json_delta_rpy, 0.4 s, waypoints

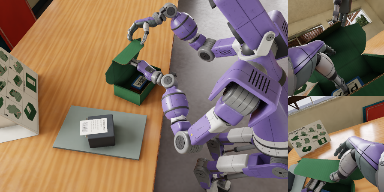R 640 -83 981, 0 77 -64, 100 -1 0, 54, tips 8 9 124, 21 78 125, 4 77 126, -12 78 122. L 598 -10 849, 73 -11 -67, -66 9 -74, 96, tips 16 12 123, 21 -105 125, 4 -112 124, -13 -115 119. Base. Camera 89 860 1737, 32 -61 -73, -88 -48 2

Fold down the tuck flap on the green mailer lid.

{"right": {"position": {"x": 21.8, "y": -42.0, "z": 14.0}, "rotation": {"roll": -0.1, "pitch": -0.1, "yaw": 0.0}, "grip": 0.48, "thumb": {"thumb_x": 3.1, "thumb_y": 7.8, "thumb_z": 0.1}, "middle": {"middle_x": 0.0, "middle_y": 0.1, "middle_z": 0.0}}, "left": {"position": {"x": 1.0, "y": 1.2, "z": -12.5}, "rotation": {"roll": 0.6, "pitch": -0.1, "yaw": -0.3}, "thumb": {"thumb_x": 0.1, "thumb_y": 19.6, "thumb_z": -9.5}, "index": {"index_x": 0.0, "index_y": -0.7, "index_z": -0.3}, "middle": {"middle_x": 0.0, "middle_y": 5.2, "middle_z": 1.1}, "ring": {"ring_x": 1.1, "ring_y": 5.8, "ring_z": 2.0}}, "base": {"forward": -0.2, "left": 0.2, "turn_left": 0.0}}
